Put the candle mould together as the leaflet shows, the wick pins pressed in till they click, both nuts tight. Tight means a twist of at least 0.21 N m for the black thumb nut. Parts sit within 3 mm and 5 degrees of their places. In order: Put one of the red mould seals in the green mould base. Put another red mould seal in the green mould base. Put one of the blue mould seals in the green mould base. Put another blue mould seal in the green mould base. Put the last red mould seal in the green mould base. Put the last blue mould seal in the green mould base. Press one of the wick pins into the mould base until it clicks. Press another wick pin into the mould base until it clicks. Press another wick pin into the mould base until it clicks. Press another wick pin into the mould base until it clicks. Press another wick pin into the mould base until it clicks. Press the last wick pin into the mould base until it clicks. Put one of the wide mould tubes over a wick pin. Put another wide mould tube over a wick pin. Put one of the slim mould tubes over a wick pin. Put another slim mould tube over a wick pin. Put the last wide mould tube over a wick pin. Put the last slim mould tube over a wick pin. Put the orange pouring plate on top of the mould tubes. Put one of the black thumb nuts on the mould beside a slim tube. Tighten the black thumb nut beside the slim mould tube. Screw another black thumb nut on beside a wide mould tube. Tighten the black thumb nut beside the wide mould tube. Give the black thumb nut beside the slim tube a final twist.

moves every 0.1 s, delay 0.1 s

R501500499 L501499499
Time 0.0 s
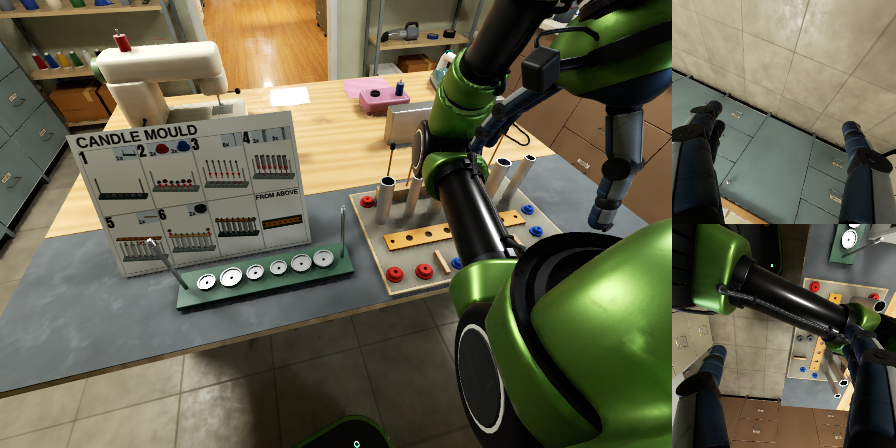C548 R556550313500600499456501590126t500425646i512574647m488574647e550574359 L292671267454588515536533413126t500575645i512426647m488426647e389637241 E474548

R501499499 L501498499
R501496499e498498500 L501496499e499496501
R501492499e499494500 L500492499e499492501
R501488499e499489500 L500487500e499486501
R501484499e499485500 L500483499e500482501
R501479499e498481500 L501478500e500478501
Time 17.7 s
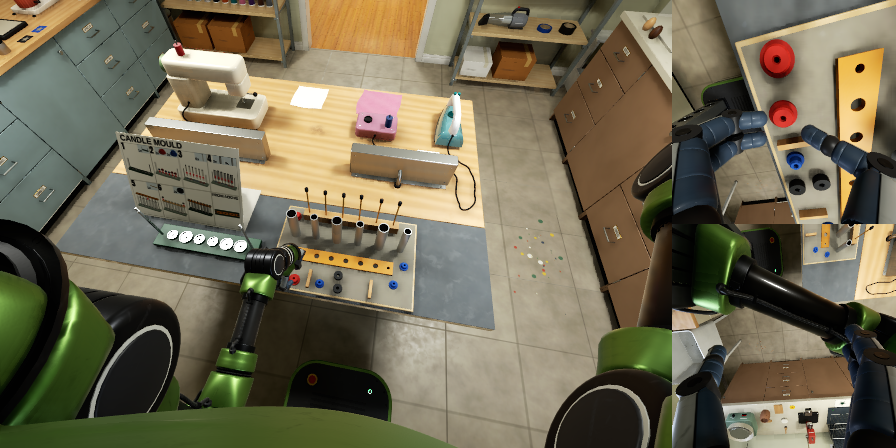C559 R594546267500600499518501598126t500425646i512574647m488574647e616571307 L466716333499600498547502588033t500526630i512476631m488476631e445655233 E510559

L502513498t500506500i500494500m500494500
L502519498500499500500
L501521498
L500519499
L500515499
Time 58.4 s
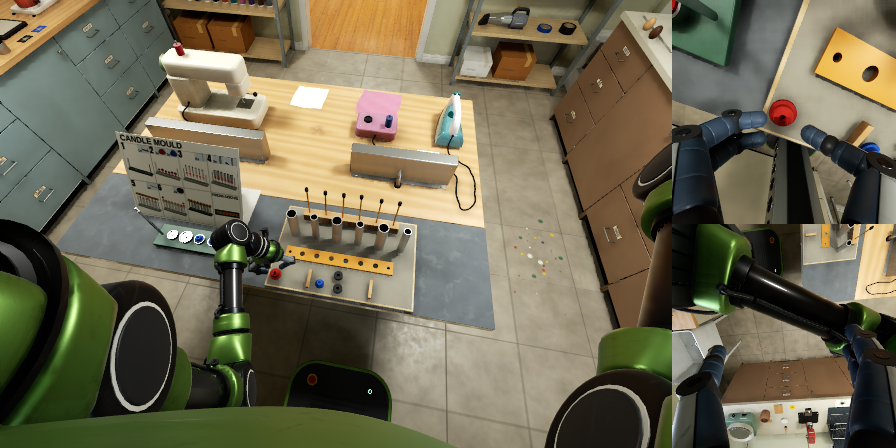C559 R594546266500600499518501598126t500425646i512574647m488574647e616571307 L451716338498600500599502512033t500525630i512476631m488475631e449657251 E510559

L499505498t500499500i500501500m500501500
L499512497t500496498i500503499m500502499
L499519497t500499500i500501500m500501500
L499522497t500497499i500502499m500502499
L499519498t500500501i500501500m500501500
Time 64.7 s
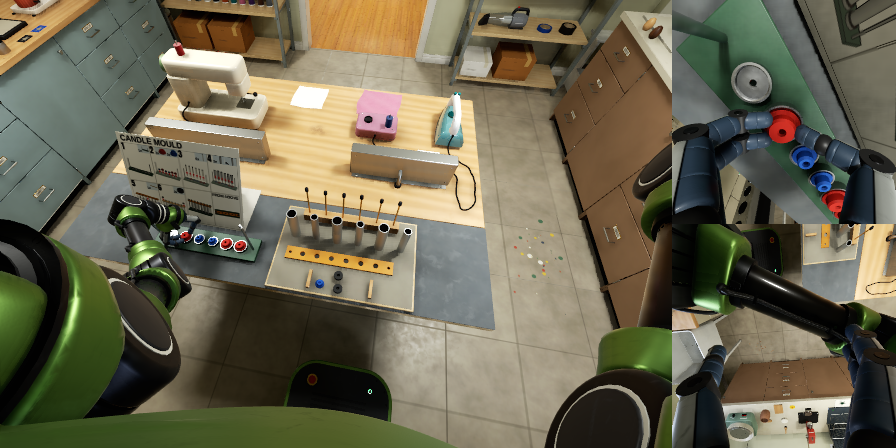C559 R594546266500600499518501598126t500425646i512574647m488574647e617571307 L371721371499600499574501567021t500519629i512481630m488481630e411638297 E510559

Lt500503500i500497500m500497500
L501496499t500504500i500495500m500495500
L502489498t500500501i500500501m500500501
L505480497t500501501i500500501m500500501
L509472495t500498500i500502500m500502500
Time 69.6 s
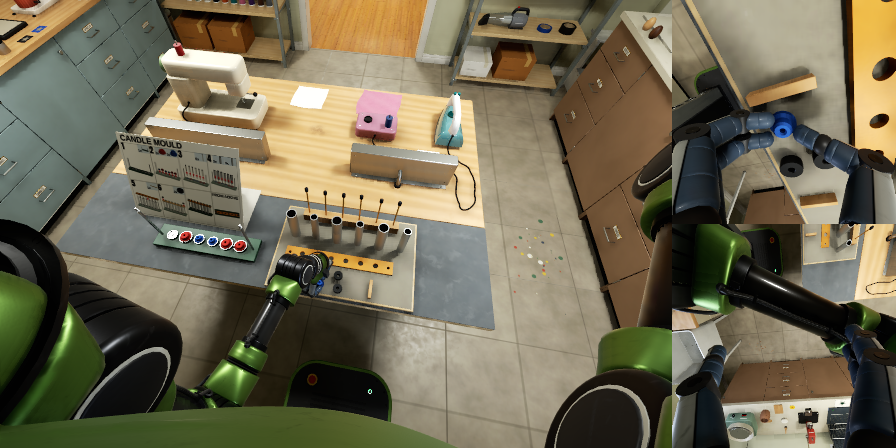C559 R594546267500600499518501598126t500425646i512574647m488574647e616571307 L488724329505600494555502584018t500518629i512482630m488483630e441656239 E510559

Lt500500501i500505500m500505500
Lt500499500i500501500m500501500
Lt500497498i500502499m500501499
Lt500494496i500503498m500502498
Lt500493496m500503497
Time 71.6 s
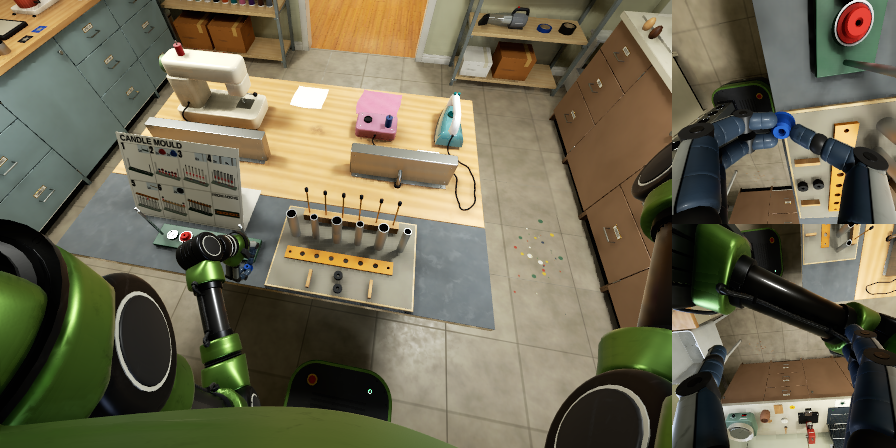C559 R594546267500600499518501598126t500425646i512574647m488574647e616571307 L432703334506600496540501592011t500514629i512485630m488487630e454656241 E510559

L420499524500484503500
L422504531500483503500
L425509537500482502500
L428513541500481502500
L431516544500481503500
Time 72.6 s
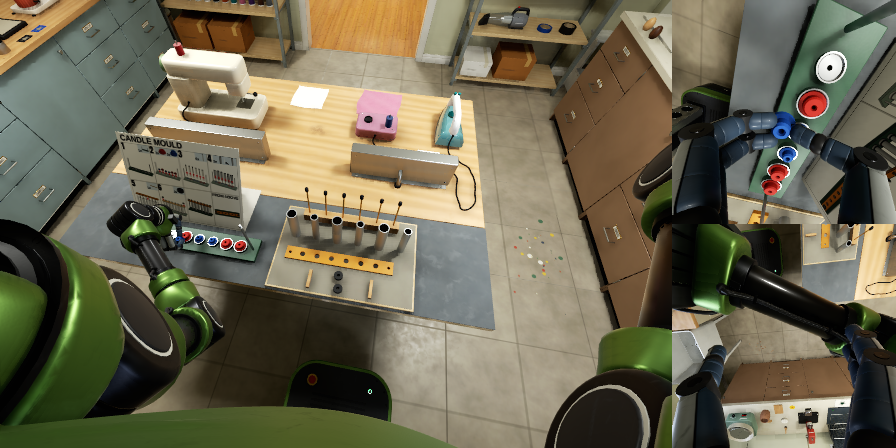C559 R594546266500600499518501598126t500425646i512574647m488574647e617571307 L371711363502600497491503600011t500514629i512485630m488487630e427651281 E510559

L469511523501492502500
L480508515501495501500
L489504508500497501500
hold
hold
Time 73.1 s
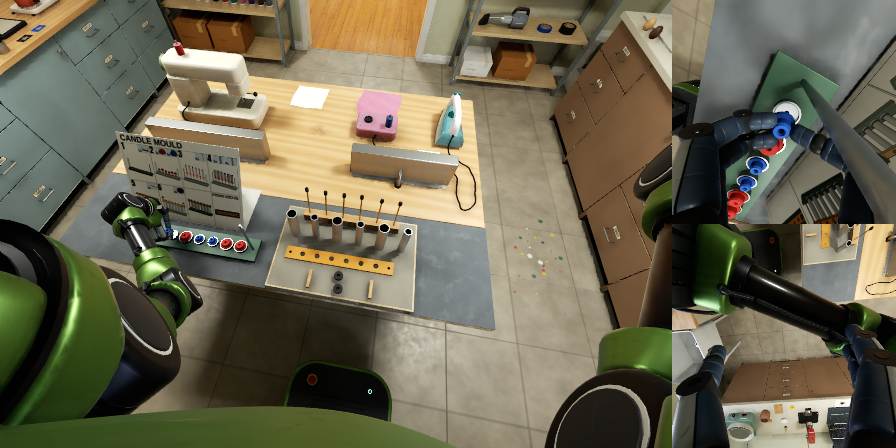C559 R594546266500600499518501598126t500425646i512574647m488574647e617571307 L358715372501600498480502598011t500514629i512485630m488487630e417643291 E510559

L501498499501500501500
hold
L501499499
L500500500
L501505501501500500500
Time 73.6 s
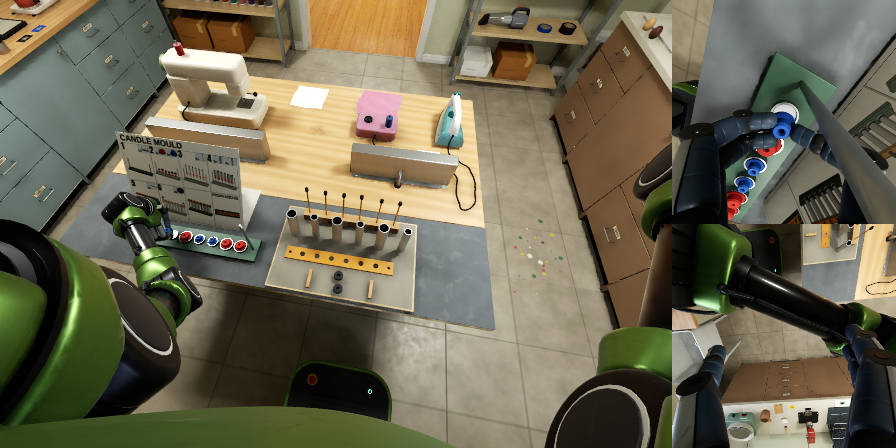C559 R594546266500600499518501598126t500425646i512574647m488574647e617571307 L358715373500600498479502598011t500514629i512485630m488487630e417643292 E510559

L501509502
L502512501502500500500t500496498i500505498m500504499
L501513500
L501510499
L500508499
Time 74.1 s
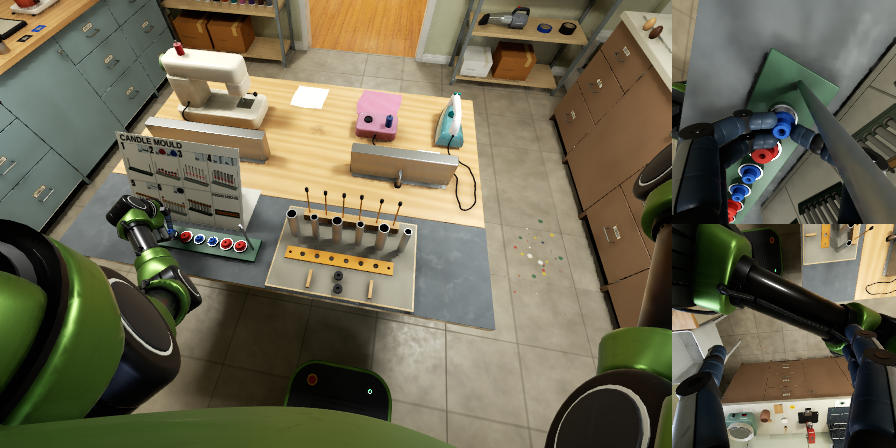C559 R594546266500600499518501598126t500425646i512574647m488574647e617571307 L358719373500600500479500598011t500514629i512485630m488487631e416643292 E510559

L500505499
hold
L501501499
hold
hold
Lt500496498i500504498m500502499
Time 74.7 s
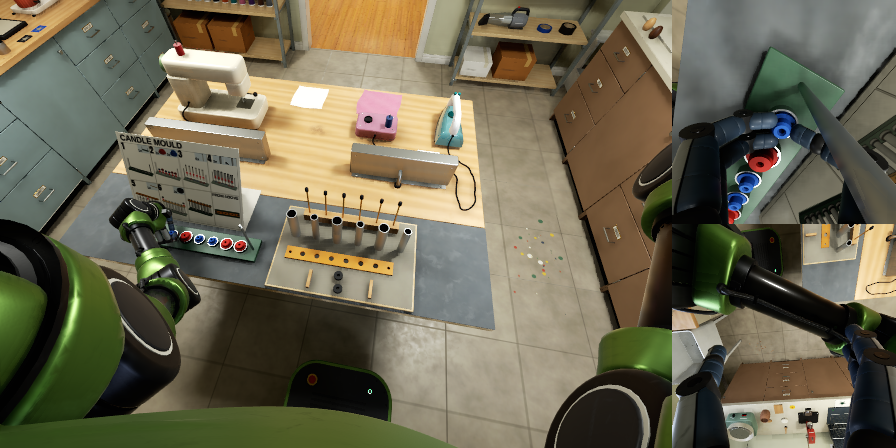C559 R594546266500600499518501598126t500425646i512574647m488574647e617571307 L358721374500600500479500598011t500514629i512485630m488488630e416642293 E510559

Lt500499500i500501500m500501500
Lt500501500i500499500m500499500
Lt500503500i500498500m500498500
L501495499t500504500i500496500m500496500
L501488498t500501500i500499500m500499500
L505477498500501500500t500503500i500497500m500495500
L511468496500502500500t500503500i500499500
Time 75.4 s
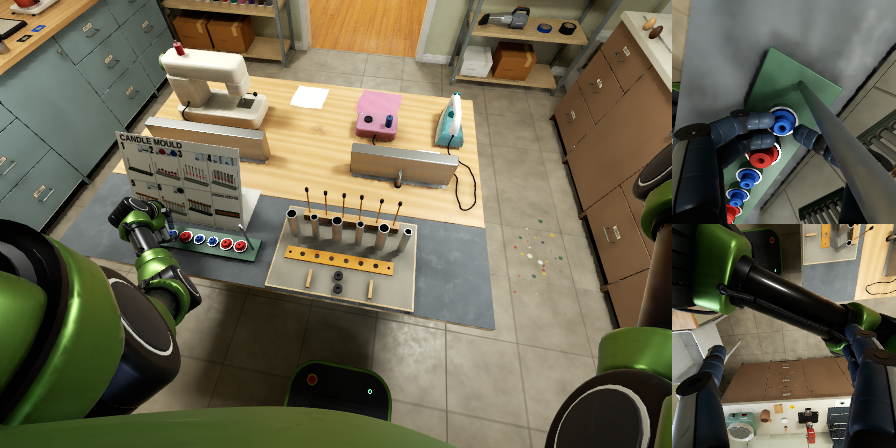C559 R594546266500600499518501598126t500425646i512574647m488574647e617571307 L358719373500600500479500598017t500517629i512482630m488485631e416643292 E510559

L524461493499504500500
L538459490499506500500
L553458490499508500500
L563459493500510500500
L570460499500512499500
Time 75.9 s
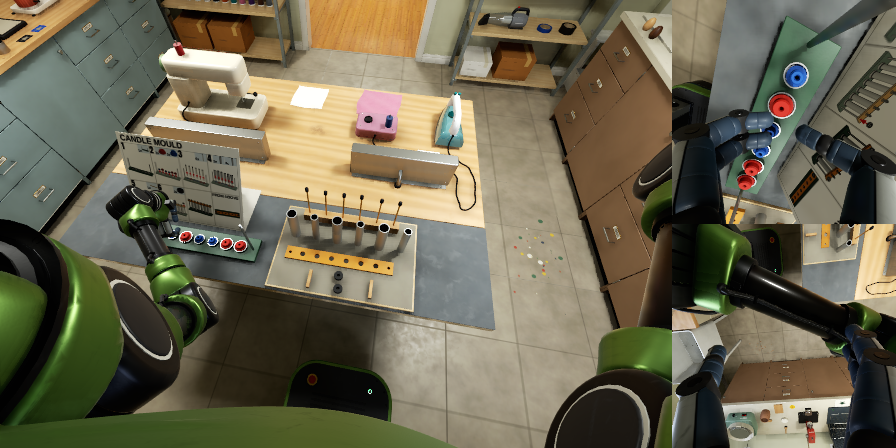C559 R594546266500600499518501598126t500425646i512574647m488574647e617571307 L372703371500600500487500599022t500520629i512481630m488481631e425649285 E510559

L574462504499513499500
L575464509499514499500
L575466512499515499500
L572469513499515499500
L567471514500515499500
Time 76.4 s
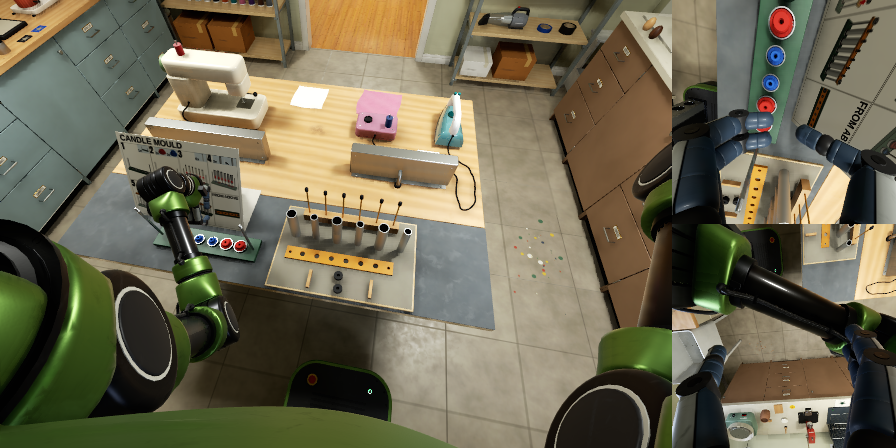C559 R594546266500600499518501598126t500425646i512574647m488574647e616571307 L403688374499600499507501600022t500520629i512481630m488481631e436653280 E510559

L560477514500514499500
L555482514500513499500
L557487515499513499500
L562490518500514500500
L569493520500515500500
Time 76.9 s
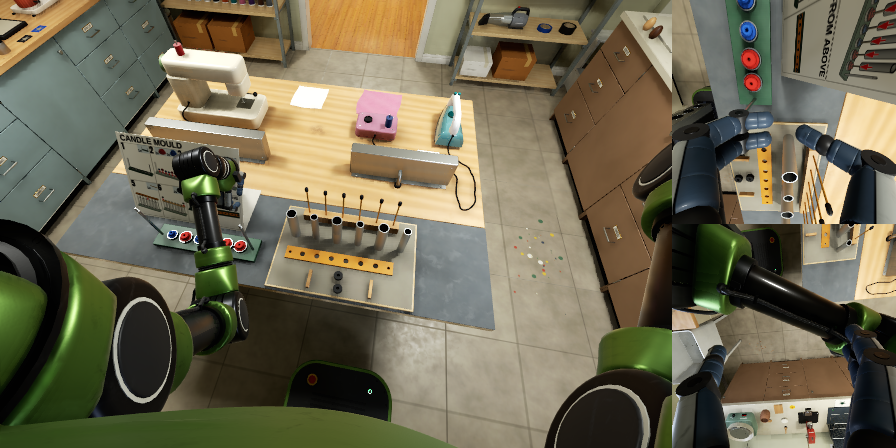C559 R594546266500600499518501598126t500425646i512574647m488574647e616571307 L429679380499600499527501596022t500520629i512481630m488481631e441652283 E510559

L574494522500516500500
L575494522500516499500
L573495520500515499500
L565496518500513499500
L556497515500511499500
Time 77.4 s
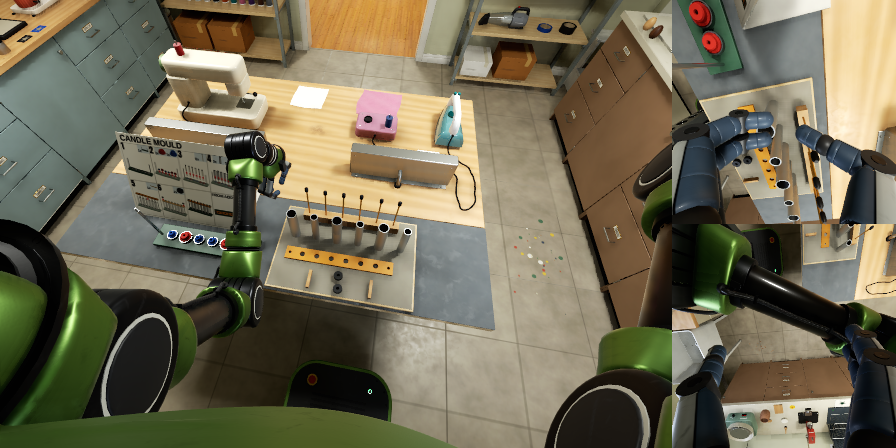C559 R594546266500600499518501598126t500425646i512574647m488574647e616571307 L459677389499600498548502588022t500520629i512481630m488481631e448649292 E510559

L543499512
L532500509
L519500505501501500500
hold
hold
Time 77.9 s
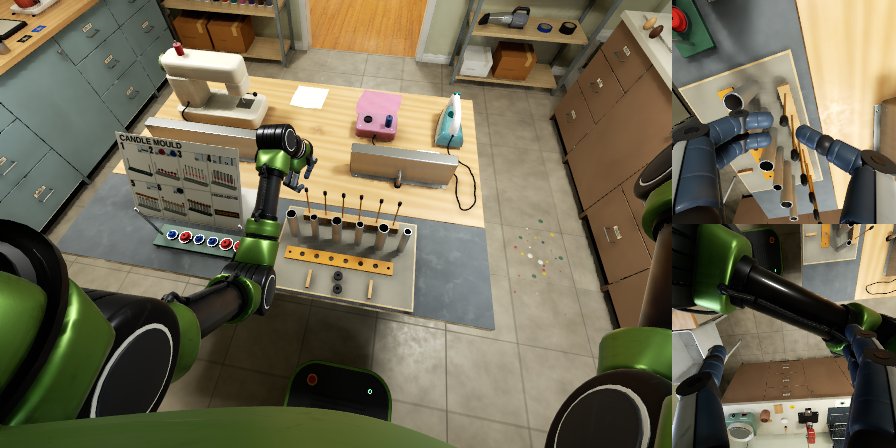C559 R594546266500600499518501598126t500425646i512574647m488574647e616571306 L475677394499600499555502584022t500520629i512481630m488481631e454646298 E510559

hold
hold
L500506498500500499500
L500513497t500497499i500502499m500502499
L500520497t500497500i500503500m500503500
L500522498t500498500i500501500m500502500
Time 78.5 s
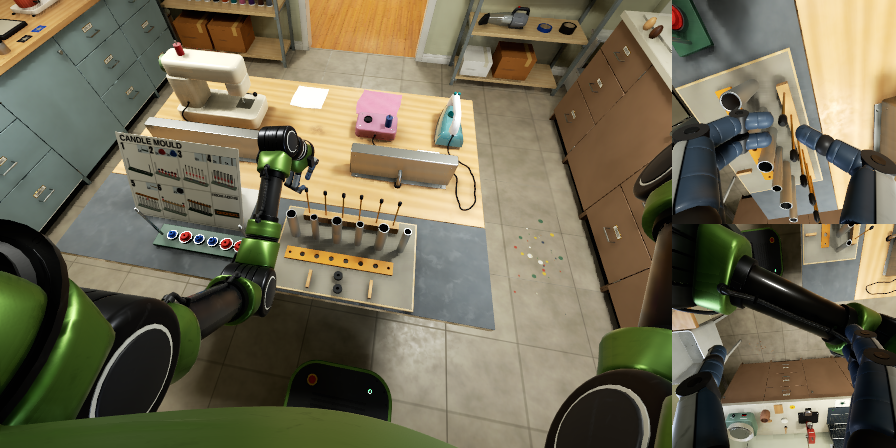C559 R594546266500600499518501598126t500425646i512574647m488574647e616571307 L476679394499600499555501584022t500520629i512482630m488481630e455647297 E510559

L500519499t500495498i500504499m500504499
L499514499t500496501i500504501m500505501
L499507499m500504500
L499503499t500497502i500504501m500504501
L499502499t500496500i500505500m500505500
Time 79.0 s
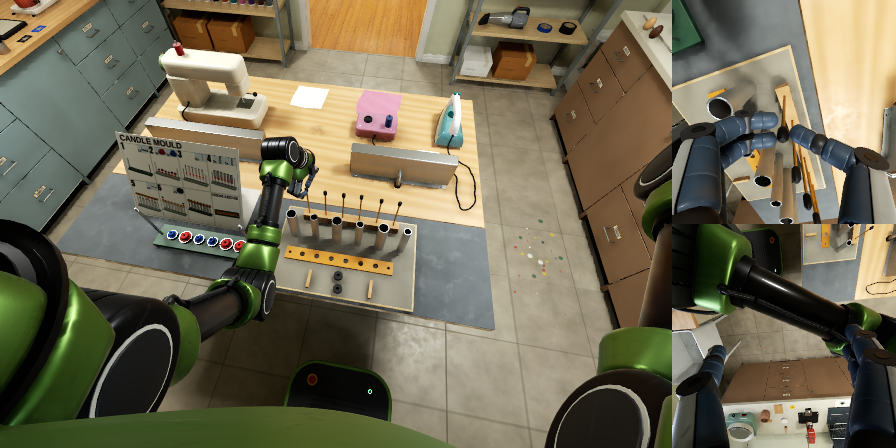C559 R594546266500600499518501598126t500425646i512574647m488574647e616571307 L476686394499600499555502584011t500514629i512486631m488486631e454648295 E510559

Lt500495500i500505500m500505500
L498501499t500500499i500505500m500500499
L497500499t500501500i500505500
Lt500497498i500501498m500503498
Lt500493496i500503497m500506498
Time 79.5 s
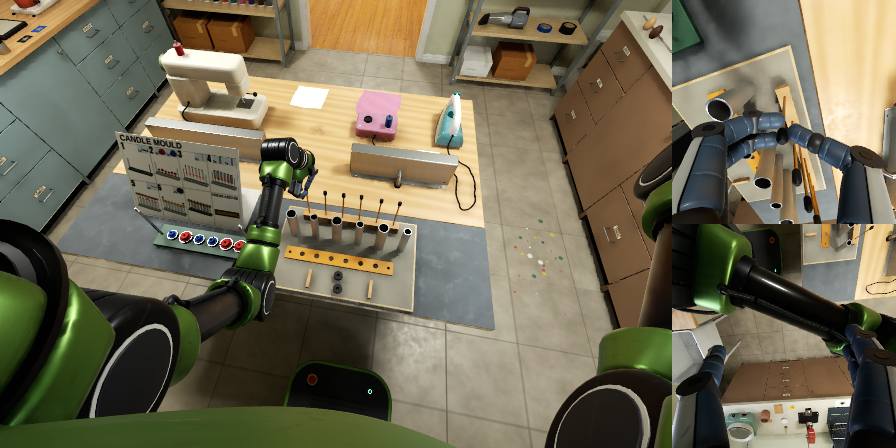C559 R594546266500600499518501598126t500425646i512574647m488574647e616571307 L476687394499600499555501584005t500512630i512492631m488488631e454648295 E510559

Lt500489494i500504496m500509497
Lm500509496
hold
Lt500493496m500510496
Li500501500
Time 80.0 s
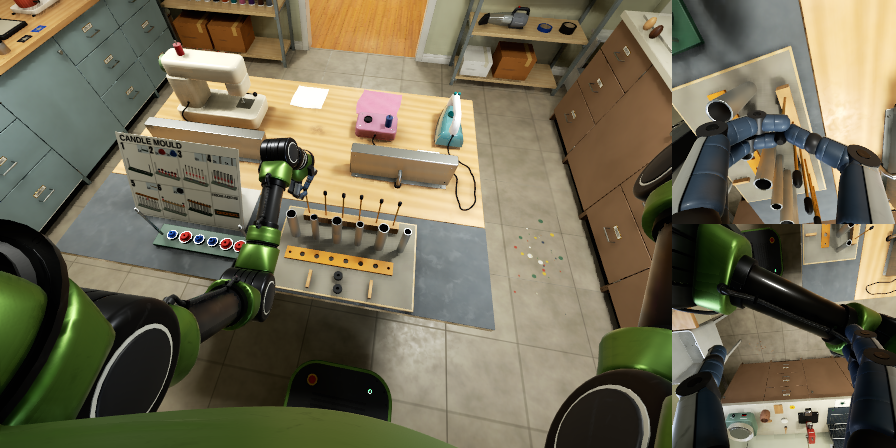C559 R594546266500600499518501598126t500425646i512574647m488574647e616571307 L475687394499600499555502584000t500509628i512497627m488488631e454648295 E510559

L499498499
L499492499
L499483499
L499472500
L499463500
L498459499
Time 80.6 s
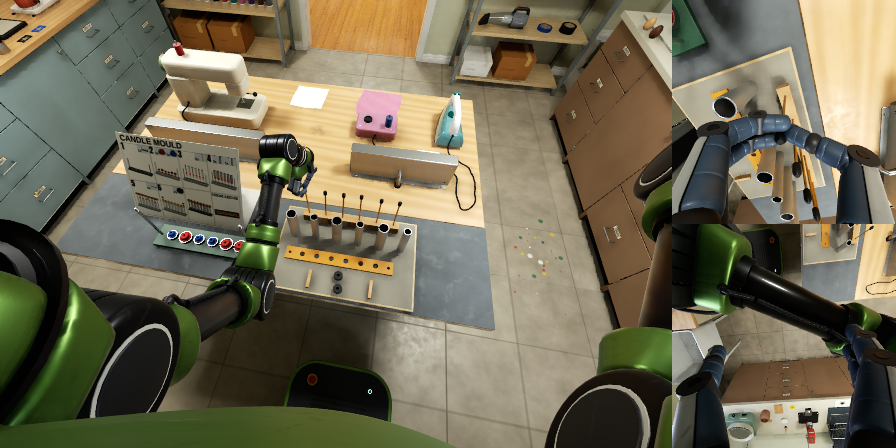C559 R594546266500600499518501598126t500425646i512574647m488574647e616571307 L475682394499600499555501584000t500509628i512498627m488488631e454647296 E510559

L494460498
L485466495i500501499m500511494
L474472492
L460480488
L448487484499499500500
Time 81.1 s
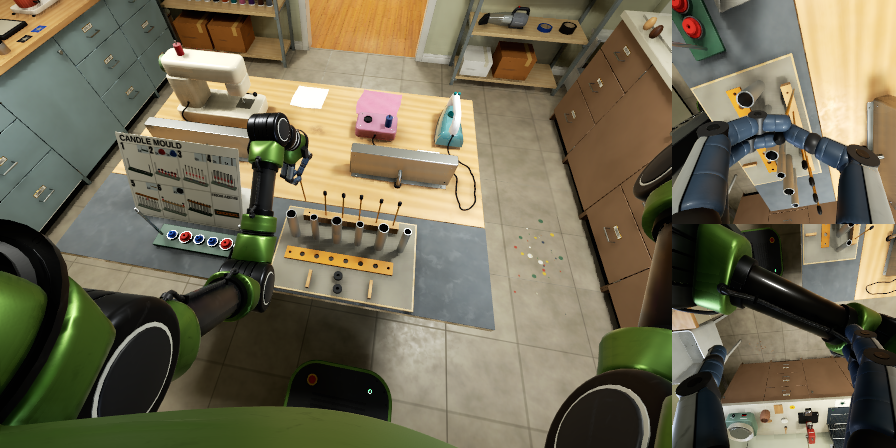C559 R594546266500600499518501598126t500425646i512574647m488574647e616571306 L473668393499600499555501584000t500508628i512498627m488488632e453646299 E510559

L436492482
L429495480
L424499479500499500500
L423502480500498500500
L422505482t500494497i500501500m500512493
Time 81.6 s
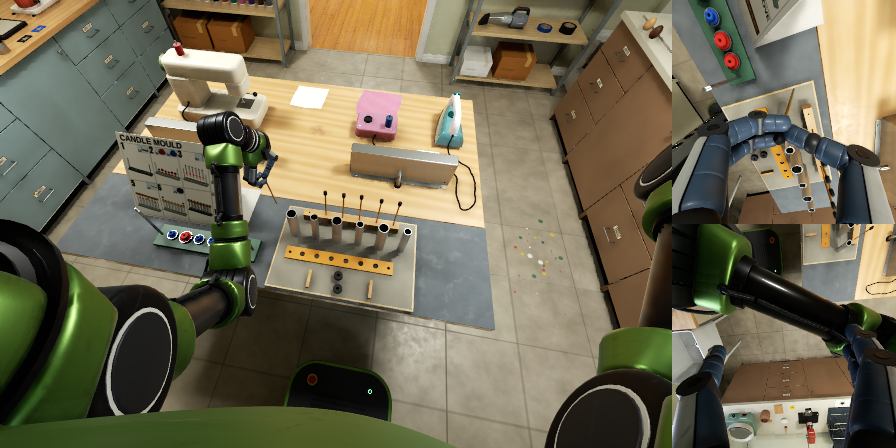C559 R594546266500600499518501598126t500425646i512574647m488574647e616571307 L449663387499600499554501584000t500508628i512498627m488488632e444648295 E510559

L423506484499498500500
L422508486
L422510488500498500500
L422512489500498501500
L423513490500498501500
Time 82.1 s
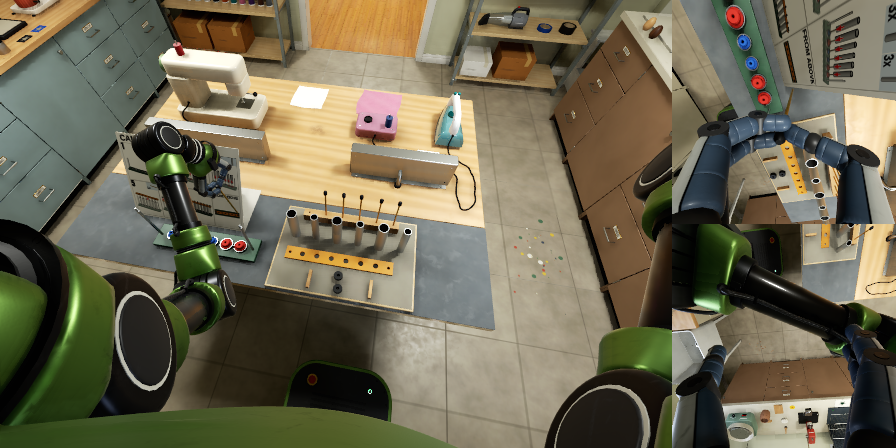C559 R594546266500600499518501598126t500425646i512574647m488574647e617571307 L413667379500600498551501586000t500508628i512498627m488488631e433648293 E510559

L423512491500498501500
L423513491500498500500
L426512491
L430512491500498501500
L439511492
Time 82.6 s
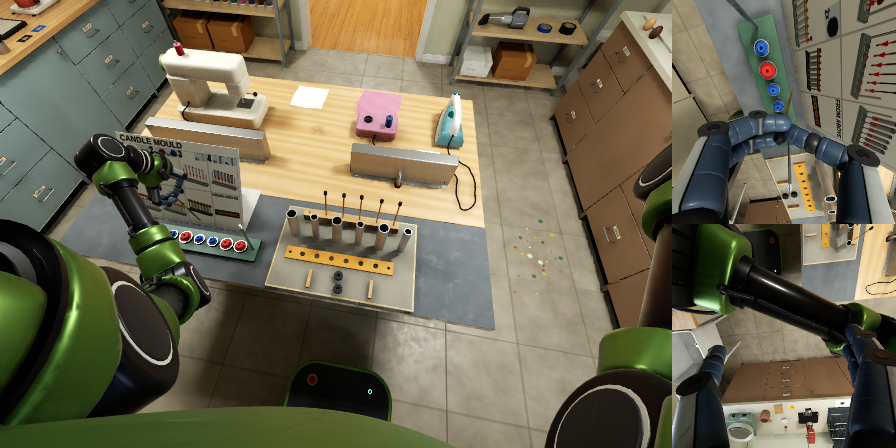C559 R594546266500600499518501598126t500425646i512574647m488574647e617571307 L380672376501600498549501587000t500508628i512498627m488488631e419643295 E510559

L448510493
L460508494
L470506495501499500500
L483504497
Lt500494498m500513492
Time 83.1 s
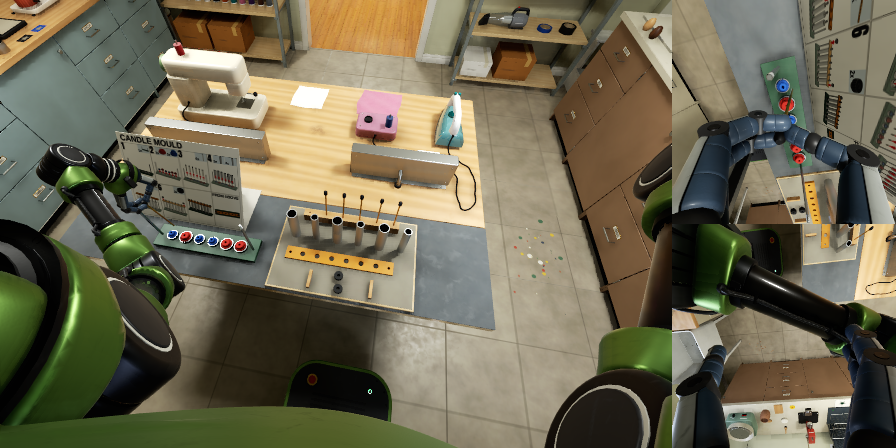C559 R594546266500600499518501598126t500425646i512574647m488574647e617571307 L359677374500600498548502588000t500508628i512498627m488488631e408636297 E510559

L498499499500500501500
L500498499
hold
hold
hold
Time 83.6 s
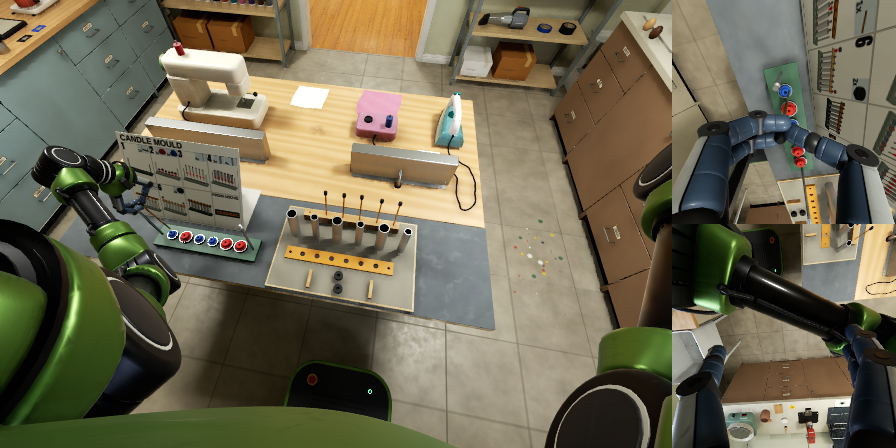C559 R594546266500600499518501598126t500425646i512574647m488574647e617571307 L356678374500600498547502588000t500509629i512498627m488489631e407636297 E510559

hold
L502499498
hold
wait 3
L501499499498500500500
L501499499495500500500
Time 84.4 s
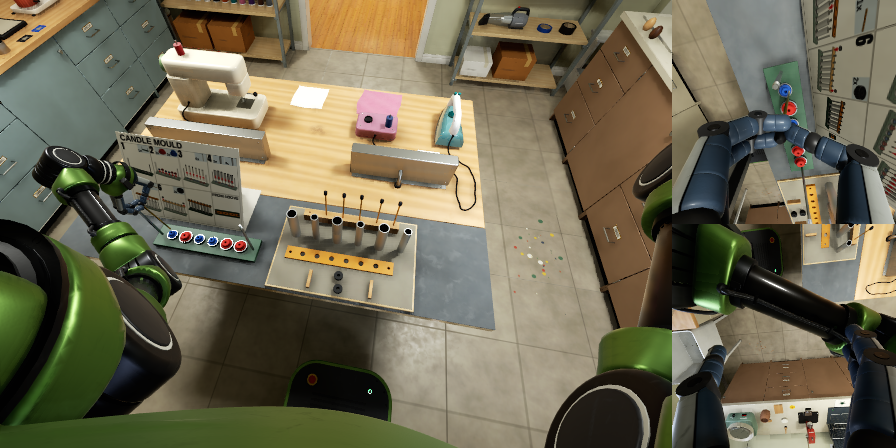C559 R594546266500600499518501598126t500425646i512574647m488574647e617571307 L357678373500600498547502588000t500509629i512498627m488489631e407636297 E510559

L501500499494500500500
L501502499
L501505498
L500506499
L500506498
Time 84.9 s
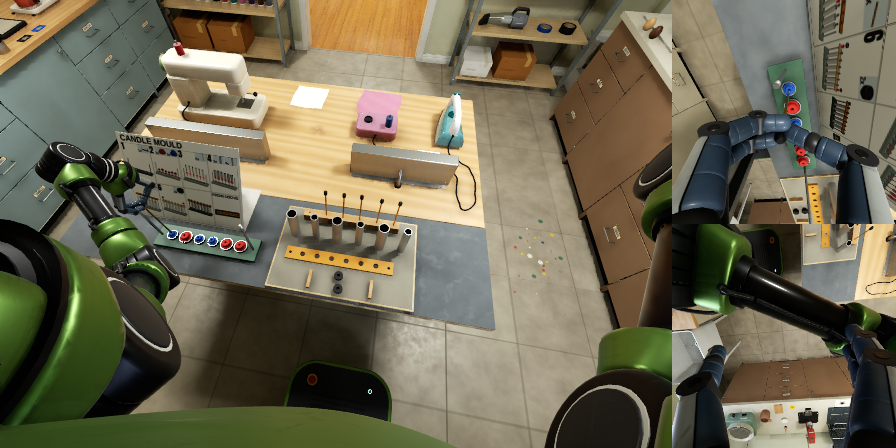C559 R594546266500600499518501598126t500425646i512574647m488574647e617571307 L357679373500600492547507588000t500509629i512498627m488489631e407634299 E510559

L500506498
L501506498
L501506499
L501506499
L500506499
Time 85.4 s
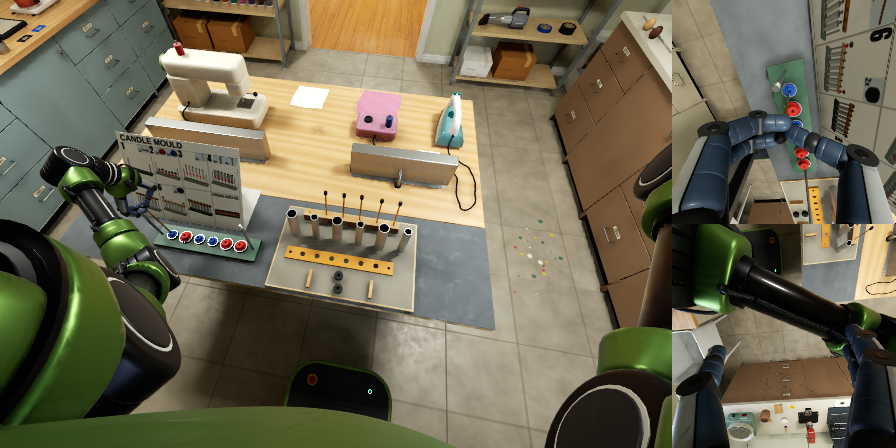C559 R594546266500600499518501598126t500425646i512574647m488574647e617571307 L357682373500600492547507588000t500509629i512498627m488489631e407635299 E510559

L500507499
L500507499
L501506499
L501505499
L501504498
